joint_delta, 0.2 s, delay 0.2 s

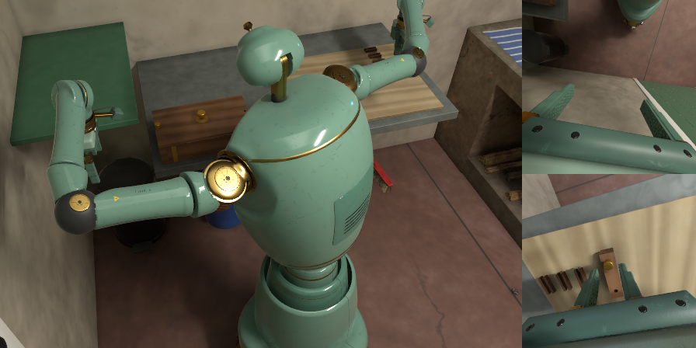R joints 127 113 -90 61 119 -129 -60, 166 -785 90, 0 1 -100, -80 60 0, 32. L joints 137 68 -100 110 -120 133 -135, 454 348 228, 0 0 -100, -76 65 0, 110. Torso joints 202. Base. Camera -466 773 1124, 45 -53 -72, -77 -63 -2

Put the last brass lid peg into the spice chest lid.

R542513437505464551470500 L502500498500501499500500 B500500500
